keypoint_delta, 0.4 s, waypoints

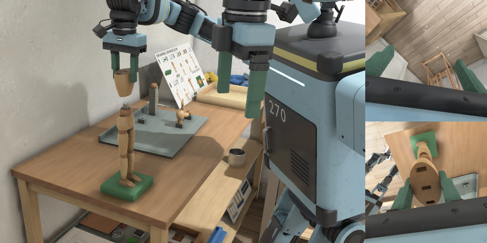R -150 269 957, -1 100 1, -91 -2 41, 45. L 95 180 544, 0 100 0, 25 0 -97, 110. Base. Camera 634, 2 38 92, 100 -4 0

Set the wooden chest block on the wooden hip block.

R500502498491500504509500496 L499500501500501500500500500 B500500500
